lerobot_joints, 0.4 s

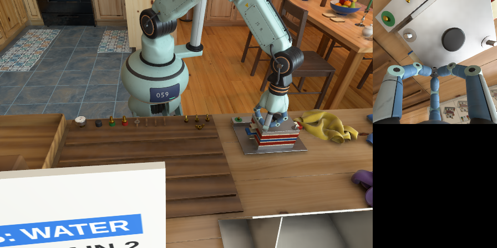R joints -23 38 85 -4 49 12, 510 223 110, 0 0 -100, 97 23 0, 15, tips 0 -16 132, 13 7 132, -14 8 131. Torso joints 278. Base. Camera 1040 -329 681, -70 32 -63, 38 92 5
{"j1.pos": -22.9, "j2.pos": 38.4, "j3.pos": 85.4, "j4.pos": -3.6, "j5.pos": 49.2, "j6.pos": 11.5, "grip.pos": 11, "thumb_x.pos": 0.0, "thumb_y.pos": -16.0, "thumb_z.pos": 132.2, "index_x.pos": 12.8, "index_y.pos": 7.1, "index_z.pos": 131.9, "middle_x.pos": -14.5, "middle_y.pos": 8.0, "middle_z.pos": 131.5, "t1.pos": 278.5, "forward.pos": 0.0, "left.pos": 0.0, "turn_left.pos": 0.0}

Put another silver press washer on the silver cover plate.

{"j1.pos": -22.8, "j2.pos": 39.1, "j3.pos": 85.4, "j4.pos": -3.6, "j5.pos": 48.5, "j6.pos": 11.5, "grip.pos": 0, "thumb_x.pos": 0.0, "thumb_y.pos": -13.4, "thumb_z.pos": 130.2, "index_x.pos": 10.7, "index_y.pos": 6.1, "index_z.pos": 130.8, "middle_x.pos": -10.4, "middle_y.pos": 5.2, "middle_z.pos": 128.6, "t1.pos": 278.5, "forward.pos": 0.1, "left.pos": 0.0, "turn_left.pos": 0.0}
